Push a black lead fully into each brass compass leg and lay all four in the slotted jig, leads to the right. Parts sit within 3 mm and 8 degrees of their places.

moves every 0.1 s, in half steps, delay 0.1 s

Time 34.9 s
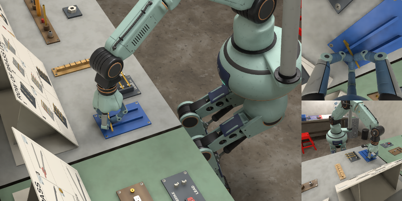C545 R476800525500600500577500436001t500494633i510506632m493504632e533698577

R499478506500498500500
R496472521
R495474538500496500500
R490480560500494500500
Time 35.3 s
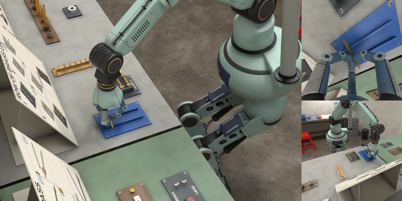C545 R476796527500600500577500437001t500495633i509506632m493504632e534696579

R488490577500492500500
R485496589500490500500
R483498596502490499500
R485500592502490499500
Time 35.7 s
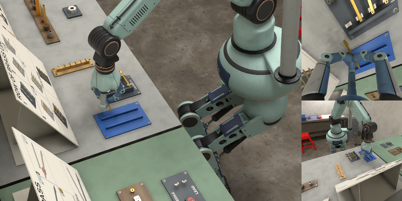C545 R473793543500600500581500442001t500495633i509506632m493504632e535689588

R487502588500492500500
R489504569500494500500
R492506553503494500500
R496506529
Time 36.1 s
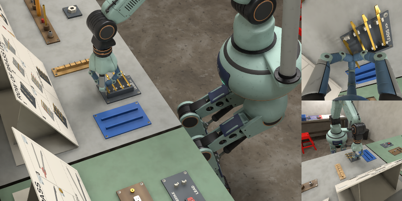C545 R470794561500600499585499447001t500495633i509506632m493504632e534685596

R497504513
R498504504500500500500
hold
hold
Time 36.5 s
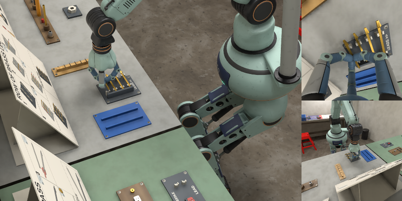C545 R469795566500600500585500448001t500495633i509506632m493504632e534684598

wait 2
R500502500
R500506500500498500500
R500510500
R500512500500498500500
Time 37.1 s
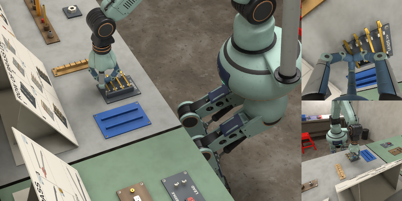C545 R469796566500600500586500449001t500495633i509506632m493504632e534685598

R500512500
R500510500
R500508500
Ri496497497m504498497
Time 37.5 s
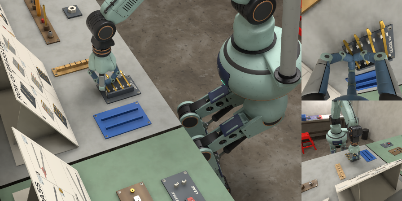C545 R469798566500600500586500449001t500495633i509506632m493504632e533686597

R500502500t500501498i498498498m502499498
Rt500496499i500499499m498501499
Rt500492500i502501500m496502500
Rm496503501
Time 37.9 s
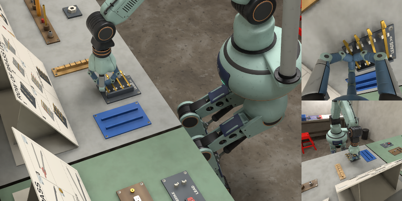C545 R469799566500600500586500449002t500493632i509506632m492504632e533686597

Ri503501501
hold
Ri501500500
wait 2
R500496500
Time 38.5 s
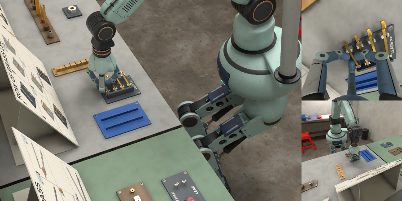C545 R469799566500600500586500449011t500486633i512507632m488507633e533686597

R500490503500502500500
R496486508499514498500
R493486513496530498500
R486488521495548497500
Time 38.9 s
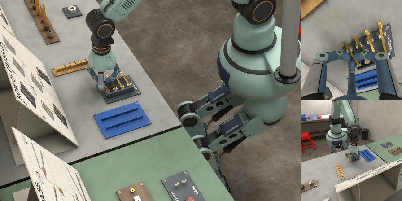C545 R469797567501600499582499443011t500486633i512507632m488507633e533685598

R484490531492564494500
R481494536491576492500
R479496540492584491500
R479498540493584488500
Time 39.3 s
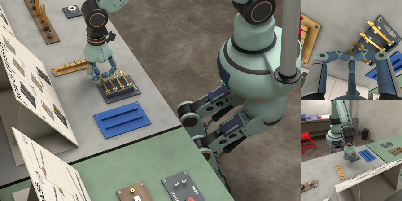C545 R465795573503600492543492410011t500486633i512507632m488507633e532685602

R478498539493584485500
R479498540495586484500
R479500540496586483500
R479500540496584480500
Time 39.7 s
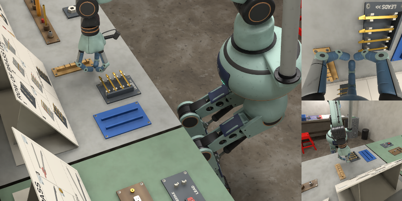C545 R461794582507598484479486403011t500486633i512507632m488507633e528687608

R479500540497584477500
R479498540498584476500
R479498540498582476500
R479498540500582474500
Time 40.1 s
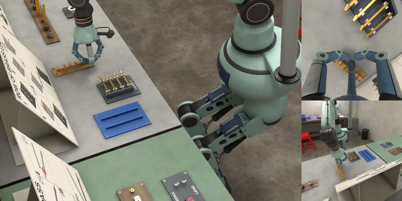C545 R456794591512596476423494436011t500486633i512507632m488507633e524691614

R480500539501580473500
R481504534501572473500
R484510528502560477500
R489512522502542483500
